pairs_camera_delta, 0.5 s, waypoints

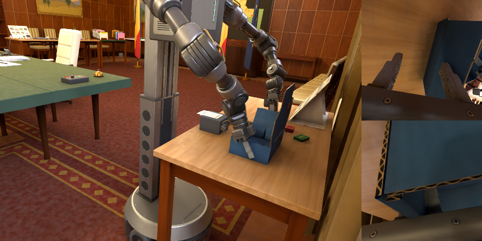R 285 136 979, 37 93 4, 54 -25 80, 9. L 463 -6 1247, -22 91 -36, -36 -42 -84, 60. Base. Camera 469, 7 -94 -35

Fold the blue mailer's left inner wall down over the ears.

R: position x=+2 y=+3 z=+1 rotation rx=-0.7 ry=+0.3 rz=-1.0 grip=-3 | L: position x=-48 y=+22 z=-72 rotation rx=+2.8 ry=+1.3 rz=-1.7 grip=+1 | base forward=+0 left=+0 turn_left=+0.0
